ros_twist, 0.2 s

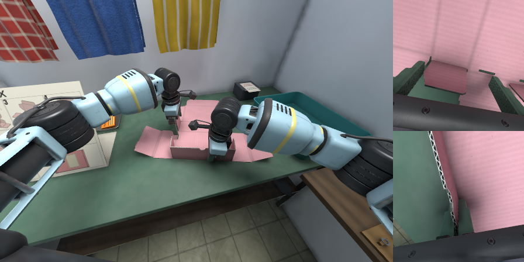R 518 -5 803, 0 13 -99, 100 8 1, 3. L 675 158 822, 9 -6 -99, -99 -8 -9, 110. Base. Head 7 44. Camera 222 10 1220, 71 9 -69, 13 -99 0

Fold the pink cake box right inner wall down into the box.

right_twist: {linear: {x: 0.000, y: 0.000, z: 0.000}, angular: {x: 0.00, y: 0.00, z: 0.00}}
right_gripper: {position: 0.000}
left_twist: {linear: {x: -0.035, y: -0.001, z: 0.023}, angular: {x: -0.03, y: 0.09, z: -0.02}}
left_gripper: {position: 0.110}
cmd_vel: {linear: {x: 0.000, y: 0.000}, angular: {z: 0.00}}
head: {pan: 0.00, tilt: 0.00}
